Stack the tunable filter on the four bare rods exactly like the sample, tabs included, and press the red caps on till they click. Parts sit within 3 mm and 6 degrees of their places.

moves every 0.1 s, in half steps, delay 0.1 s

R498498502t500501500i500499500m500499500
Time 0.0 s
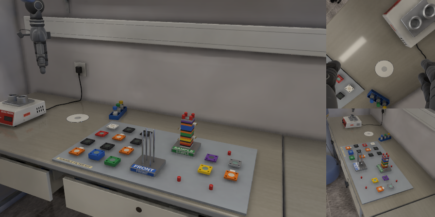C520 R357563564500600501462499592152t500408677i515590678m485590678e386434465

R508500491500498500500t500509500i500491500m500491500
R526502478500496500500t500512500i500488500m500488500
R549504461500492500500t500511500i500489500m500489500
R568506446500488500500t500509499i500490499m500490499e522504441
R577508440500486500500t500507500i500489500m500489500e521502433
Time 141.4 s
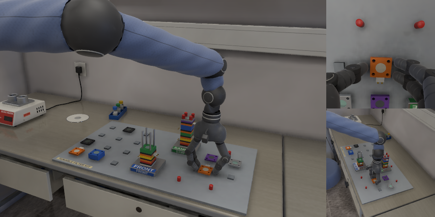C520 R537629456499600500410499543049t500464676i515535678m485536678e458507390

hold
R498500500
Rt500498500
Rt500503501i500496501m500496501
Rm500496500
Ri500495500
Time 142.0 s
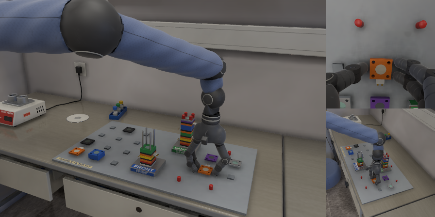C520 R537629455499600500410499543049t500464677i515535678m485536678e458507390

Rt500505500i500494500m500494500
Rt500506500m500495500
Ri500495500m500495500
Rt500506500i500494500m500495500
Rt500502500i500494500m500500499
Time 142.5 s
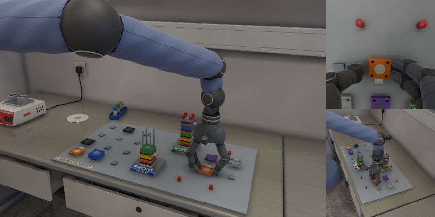C520 R538629455500600500410500543042t500466677i515530679m485529678e458507390

Rt500505498i500498499m500498499
Rt500508498i500496499m500497499
R496498502t500508498
R492476502500496500500i500496499
R486450502502490500500e496478492
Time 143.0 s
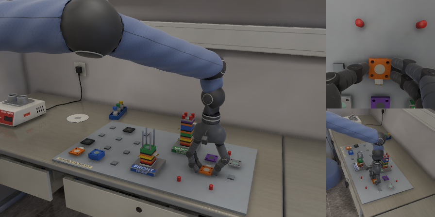C520 R537629456499600500410500543040t500467677i515529679m485530678e458507391

R468426503502476500500
R448412505500460500500
R438414507498448500500
R434420507498444502500
R432422508500442502500
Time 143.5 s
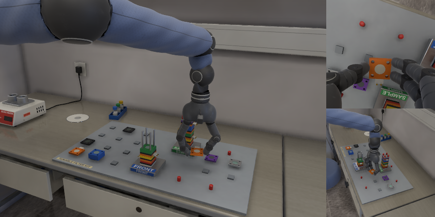C520 R524608457500600500400500506040t500467677i515530678m485530678e453498379

R434424507500444502500
R436432507498446502500e488480478
R438442509498448502500e490472486
R438452509498448502500e490466490
R434462507498444502500e488470486
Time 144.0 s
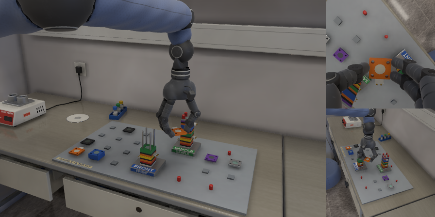C520 R508591459501600500410500456040t500467677i515530678m485530678e448491371

R432474508500444502500e488480484
R432486508500444502500e490490484
R434494507500444502500e492498486
R436498507500446502500e494502488
R444502507500454502500
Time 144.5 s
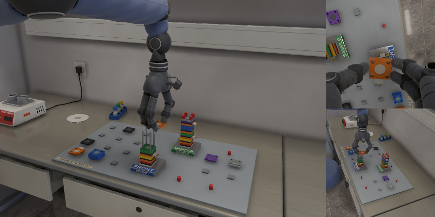C520 R490589461500600500445500417040t500467677i515530678m485530678e445488365

R458508505500466502500
R476508503500482502500
R490500502500494500500
hold
R498496500
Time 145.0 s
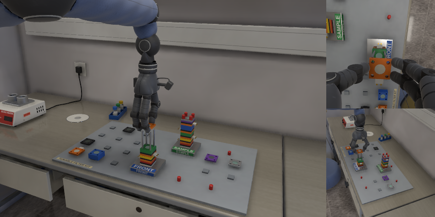C520 R485590462500600499459500409040t500467677i515530678m485530678e445489365

R498496500500500502500
R498502500500498502500
R502508502500496500500
R502510502
R498508502
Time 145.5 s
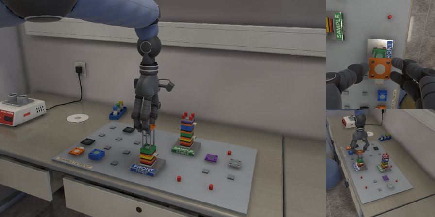C520 R486592462499600499461499408040t500467677i515530678m485530678e445489365

R496508500
R498508500
R498504500
hold
hold
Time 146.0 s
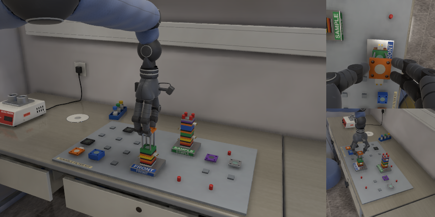C520 R486595462499600499461499408040t500467677i515530678m485530678e446490365

R496514500
R496534500
R496550500t500505499m500495499e506514508
R496558500e506512508
R496550500
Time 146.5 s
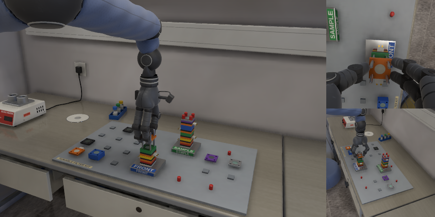C520 R486605462499600499461499408040t500467677i515530678m485530678e447492367

R496534500
R496516500
hold
hold
hold
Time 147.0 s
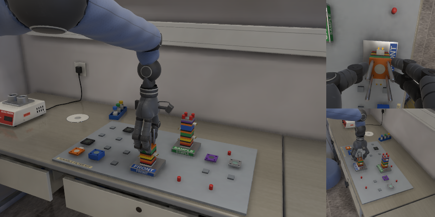C520 R486610462499600499461499408041t500466677i515530678m485530678e447493367

Rt500503499i500498499m500498499
Rt500500499i500499500m500499500
Rt500498500i500502500m500502500
Rt500497500i500503500m500503500
Rt500496500i500504500m500504500
Rt500494500i500508500m500507500
R498496500t500496500i500506500
Rt500498500
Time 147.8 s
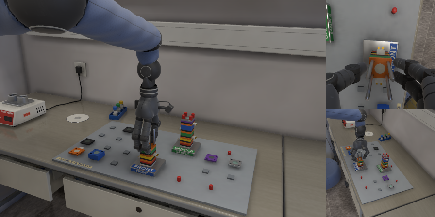C520 R486610462499600499461499408054t500460677i515537678m485536678e447493367

hold
hold
R490488504
R476472509
R450468519
R421478534500502500500e502492506
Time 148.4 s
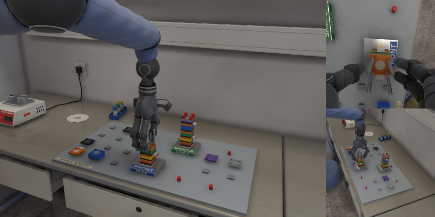C520 R483607464500600500461499408055t500460677i515538678m485538678e447493367

R407492546500514500500e508488520
R407504552500532500500e515490534
R413512554500546500500e519492540
R425516550500552502500e519494542
R433518548500556502500
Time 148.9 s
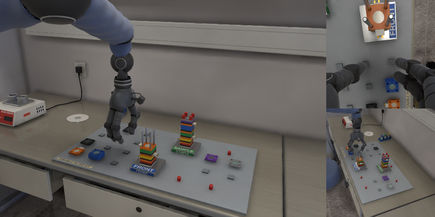C520 R459607477501600499438500421055t500460677i515538678m485538678e451489377

R439516547502558502500
R439516547502558502500
R437516545502556502500e517496554
R437516547500556500500e521496556
R437514549500558500500e521504558
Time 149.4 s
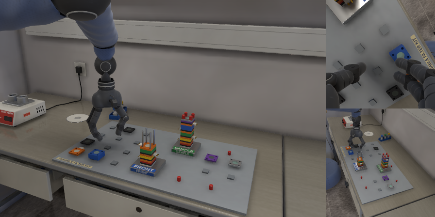C520 R443613489500600500407500464055t500460677i515538678m485538678e457487393

R437516547500558500500e519506558
R439516545502556500500e515508558
R439516545502556502500e513508560
R441514543500556502500e513508564
R447512539500548500500e511510558
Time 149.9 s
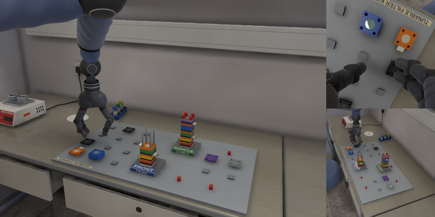C520 R428617501500600500401500512055t500460677i515538678m485538678e460488409

R461508531500536500500e507508544
R474504519502522500500e503508522
R488500506502508502500
R494498500500502502500
hold
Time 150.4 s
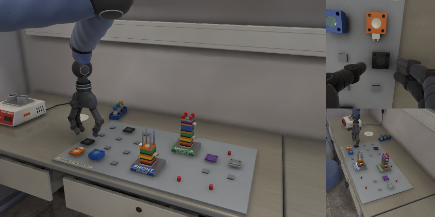C520 R420620508500600500408500540055t500460677i515538678m485538678e462489420

hold
R498514498t500503499i500498499m500498499
R498530496t500506499i500495499m500496499
R498538496t500502500i500498500m500499500
R498534498i500500501
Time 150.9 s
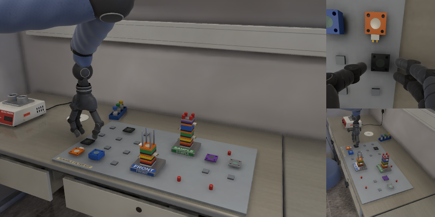C520 R420624507499600500408499540050t500463676i515536678m485536677e463493421

R498526498
R496516500i500501500
R496506500
hold
hold
